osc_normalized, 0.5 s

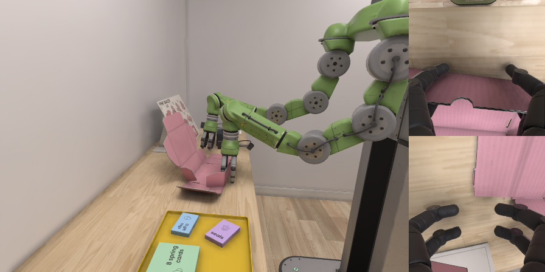R 619 -264 25, 15 18 -97, 6 98 19, 47, tips 18 -31 131, 18 32 131, -18 33 131, -18 -31 130. L 501 15 18, 1 0 -100, 6 100 0, 83, tips 19 50 147, 18 -49 146, -18 -50 147, -18 49 147. Base. Camera 500 915 418, 11 -96 -26, -99 -11 1

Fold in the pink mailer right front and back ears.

[0.286, -0.059, 0.007, -0.069, 0.056, -0.143, 0.26, 0.000, 0.000, 0.000, 0.000, 0.000, 0.000, 0.000, -0.006, 0.000, 0.000, 0.000, 0.000, 0.010, 0.048, 0.035, 0.030, 0.080, -0.188, -0.33, 0.000, 0.000, 0.000, 0.000, -0.010, 0.001, 0.000, 0.000, 0.000, 0.000, 0.014, -0.002, 0.000, 0.000, 0.000]
